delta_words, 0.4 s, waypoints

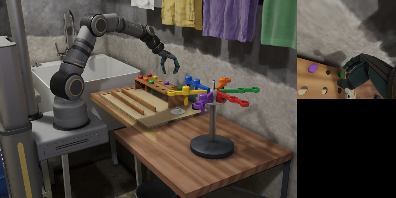R 86 468 1658, 0 100 0, 100 0 -1, 33, tips 12 17 105, 18 62 106, 3 62 105. Base. Camera 632, -1 34 94, 100 3 0

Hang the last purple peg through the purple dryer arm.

R left 11 down 45 away 72 tipaway 0 open 1t500500500i500500500m500500500 B500500500
